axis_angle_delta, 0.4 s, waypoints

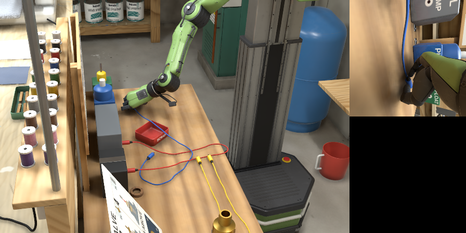R 29 -685 1, -69 -16 -71, 25 -97 -2, 12, tips 17 28 106, 17 66 107, 7 44 75, -10 40 66. Base. Camera 1568 -997 949, -80 26 -53, 29 96 2

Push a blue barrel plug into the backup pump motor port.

position: 0.0 0.0 -0.1; rotation: 0.90 0.12 0.42 0.1; gripper: 0.4; thumb: 0.0 0.4 0.0; index: 0.1 -0.6 0.1; middle: 0.0 0.0 0.0; ring: 0.0 0.0 0.0
